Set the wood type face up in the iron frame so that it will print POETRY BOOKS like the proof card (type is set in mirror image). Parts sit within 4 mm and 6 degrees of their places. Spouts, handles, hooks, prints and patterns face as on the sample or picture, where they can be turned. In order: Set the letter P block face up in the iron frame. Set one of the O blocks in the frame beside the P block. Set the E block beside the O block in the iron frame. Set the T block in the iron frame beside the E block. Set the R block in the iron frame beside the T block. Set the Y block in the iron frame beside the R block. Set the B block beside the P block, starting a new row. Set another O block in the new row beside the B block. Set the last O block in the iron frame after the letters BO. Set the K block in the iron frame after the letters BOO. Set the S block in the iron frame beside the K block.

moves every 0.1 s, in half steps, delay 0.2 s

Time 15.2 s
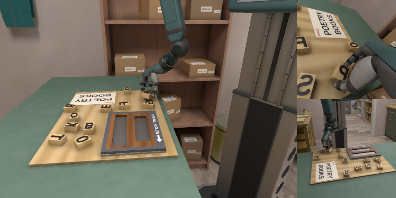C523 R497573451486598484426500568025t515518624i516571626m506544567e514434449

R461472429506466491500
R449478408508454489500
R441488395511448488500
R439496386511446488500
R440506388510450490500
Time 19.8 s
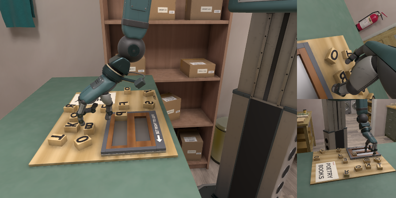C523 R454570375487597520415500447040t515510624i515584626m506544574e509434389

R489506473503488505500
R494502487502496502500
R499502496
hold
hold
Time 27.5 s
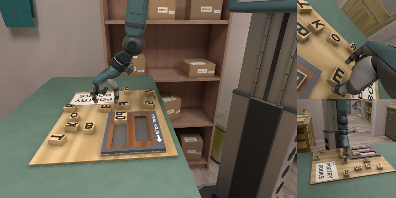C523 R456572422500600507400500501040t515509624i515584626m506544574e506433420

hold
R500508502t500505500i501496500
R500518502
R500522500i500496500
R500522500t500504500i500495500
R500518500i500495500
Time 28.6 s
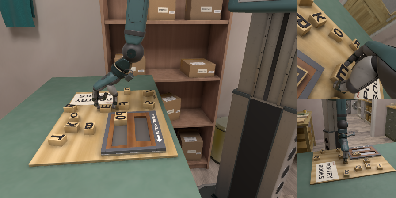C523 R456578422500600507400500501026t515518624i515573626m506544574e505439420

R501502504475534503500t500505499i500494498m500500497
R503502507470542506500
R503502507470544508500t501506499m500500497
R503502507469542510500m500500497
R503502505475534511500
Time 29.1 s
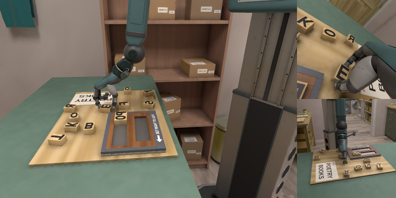C523 R456578423496599487405500530025t515518624i515571625m506544572e505441422

R504500503484522509500m500500497
R502490502491512504500
R500476500
R500462500500498500500
R500456498505494497500
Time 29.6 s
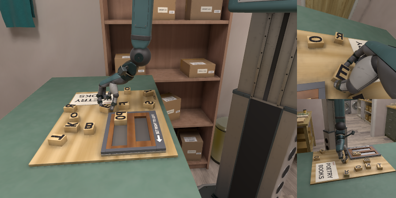C523 R456577423484595473414500551025t515518624i515571625m506544568e505440423

R502460492510484492500
R503472486517472487500
R502482478526458481500
R503490472532444474500
R506492469532436472500
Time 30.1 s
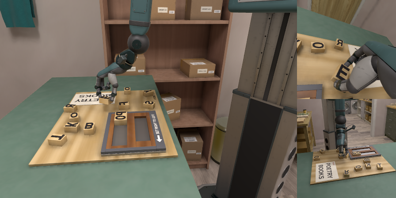C523 R457568421495598481407502537025t516518624i515571625m506544567e507429421

R508492467532432472500t499505500m500500499
R508494467530430473500
R509494465528428473500
R511496465525426474500
R512498468521426476500
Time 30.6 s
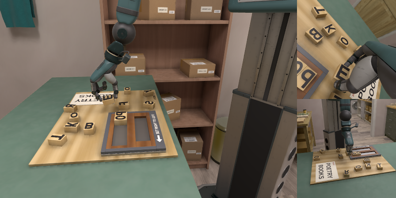C523 R460566414521596517405524479025t515518624i515571625m506544567e507425413

R514498468519426475500
R514498468517424475500
R516500471515422474500
R518502471511422476500
R518502473509424475500
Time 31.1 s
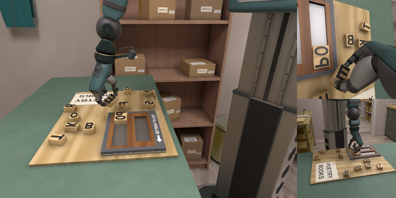C523 R464565407518585550448551431025t515518624i515571625m506544566e507427405

R517502475507424475500
R517502475503424474500
R519504477501424474500
R518504479497426475500
R516504479495426475500
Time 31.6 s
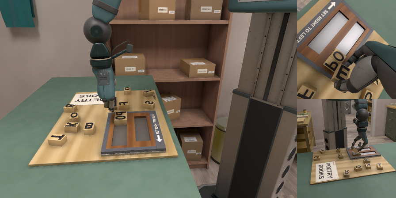C523 R468565400495580560518560422025t514518624i515571625m506544566e507431397

R516504481491428472500
R514504480489430471500
R514506480487430471500
R514506482483432470500
R511506484481436472500
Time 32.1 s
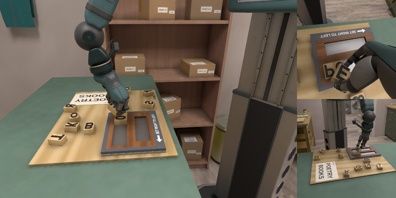C523 R471567394479587544577542453025t514518624i515571625m506544566e507437393

R509506483481442472500
R509506485482452476500
R504504489485464481500
R504504493490476488500
R503502496493486493500t501506499i501495500
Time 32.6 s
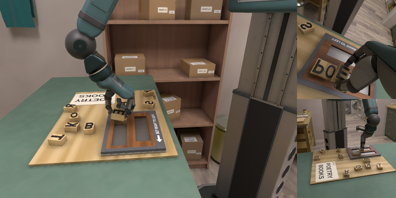C523 R475568389486597518599515497025t514518624i515571625m506544566e507445390

hold
hold
R500500500500500500500
hold
hold
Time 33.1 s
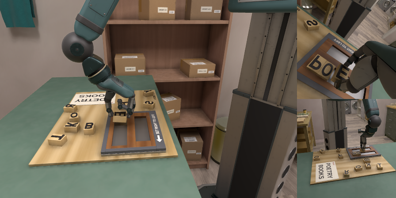C523 R475569388489599512599510506024t515519624i515572626m506544566e507446390

R498506498502502498500
R498512498504504499500
R500518500
R500522502
R500518502500500500500
R502512502
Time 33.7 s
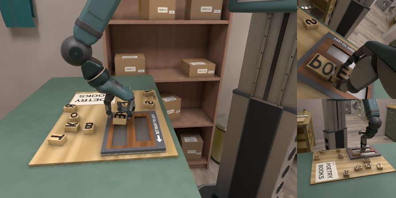C523 R475572388490599514600509504024t515519624i515572626m506544566e507451390

R504506501
R504504501
R500504500502500492500
R494508501503500484500
R492510500503500486500
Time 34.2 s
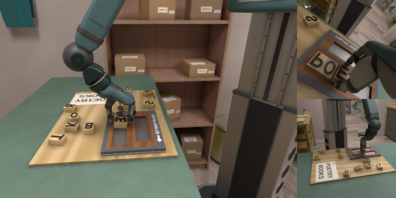C523 R476575388491599514600508504024t515519624i515572626m506544566e507455390

R496508501502500490500
hold
hold
R500500500
hold
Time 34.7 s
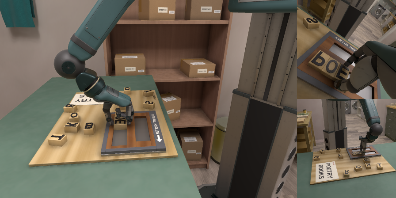C523 R475576388500599516600499504024t515519624i515572626m506544566e508464391

Rt500504500i500495499
Rt500501500i500498500
R500502500t500499500i500501500
R500500500t500497500i500504500
R500496500t500495500i500505500
R500488500t500490500i500512500m500500503
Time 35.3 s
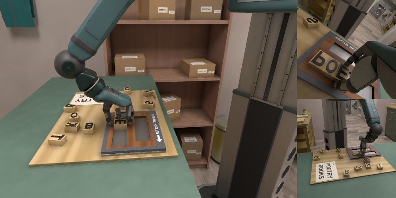C523 R475576388500599516600499504027t515517624i515574626m506544566e508464391

R500482500t500494500i500509500m500500505
R496478497504504503500m500500506
R494478497507510505500
R489482494511518514500m500500503
R484488489518530522500
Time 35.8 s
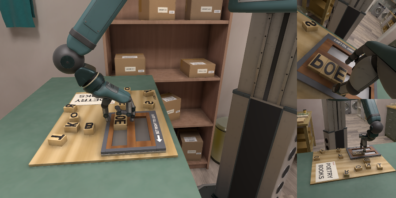C523 R474572388499598519600501500040t515510624i515584626m506544573e508458390

R478490486523542529500
R472490484524552533500
R469488484523558537500
R469490484519562536500
R469492484516564534500
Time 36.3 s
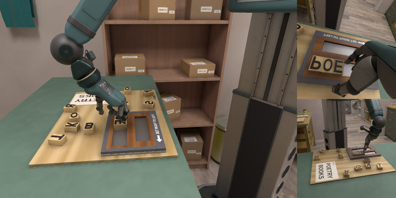C523 R467568385485589542588532464040t515509624i515584626m506544574e508450388

R466492485514566533500
R466494487510568534500
R464494487506568534500
R463494489502570531500
R463498489498570530500
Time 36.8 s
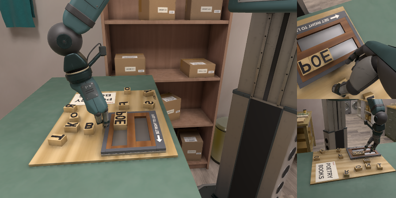C523 R458566381492579560537559428040t515509624i515584626m506544574e508445387

R462498488494572529500
R463498489491572527500
R465500491489572526500
R465502491485572526500
R465502491480572527500
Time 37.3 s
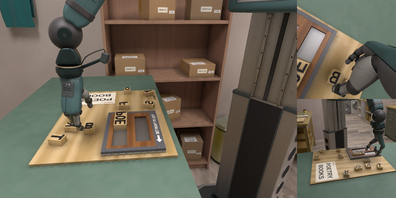C523 R449566378511583555468555423040t515509624i515584626m506544574e508442389

R467504493477572526500
R467506493473572523500
R469508494469570522500
R471510494467568522500
R470510496463566521500
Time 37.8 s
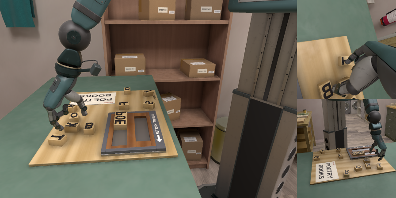C523 R440568375518596523415527455040t515509624i515584626m506544574e507441392

R472512497463562521500
R476512497464554519500
R480512496467544514500
R484510497473534511500
R490506500480522508500
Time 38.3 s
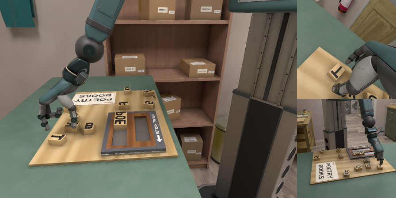C523 R432571372503598483400504502040t515509624i515584626m506544574e506444394

R496504501489514506500
R498502500
hold
R500500500500500500500
hold
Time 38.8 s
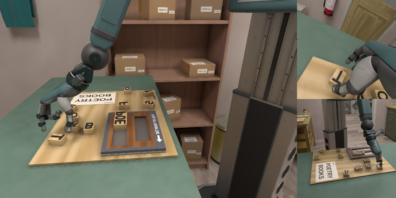C523 R430572372496596473401500514040t515509624i515584626m506544574e506447394

Rt500505500i500497500
R498508500
R498516498i500497500
R498520498t500504500i500496500
R500522498i500495500
R500518500t500503500i500495500
R500516500t500504500i500494500
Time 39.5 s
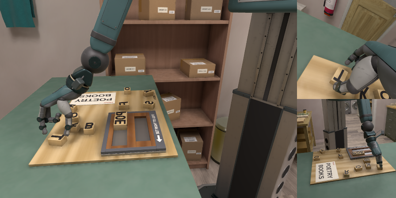C523 R430575371496596473401500514032t515515624i515580626m506544574e506451394

R500510500i500493499
R500504500502498500500t500504500i500493499
R500502500508492500500t501500500i500498500
R500502498515482499500t501505499i501495499m500500498
R499502496520474500500m500500497
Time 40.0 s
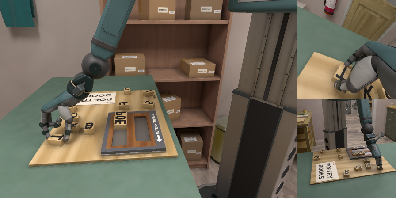C523 R430578371497597474401500512025t515518625i515572625m506544574e506453394

R499500496524468501500t500506499i501494499m500500497
R501500494526466501500m500500497
R501500494524466503500m500500497
R501502496520472502500m500500497
R500500498514480503500
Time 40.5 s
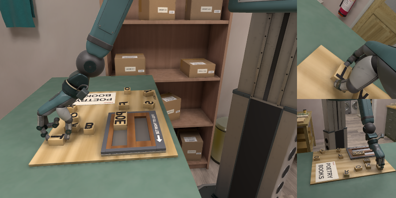C523 R430578371500600494401500485024t516519624i515572625m506544570e507453393

R500490498t499505499m500500498
R500476498502498500500
R500462500
R502456500502496498500
R506462501509488496500
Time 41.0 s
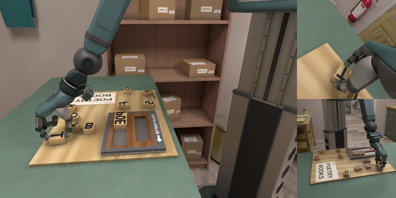C523 R430575371499600503404500473024t515519624i515572625m507544567e507449392

R513470498518476491500
R523482498527462487500
R531490500534450484500
R535494501536440483500
R536494501536436481500
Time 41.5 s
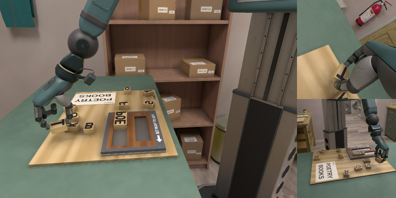C523 R434567371504598520413513453024t514519624i515572625m507544567e507440391

R538496501533432478500
R540496502531432478500
R542496502527430477500
R542498504523430476500t501506500
R539500508521430476500
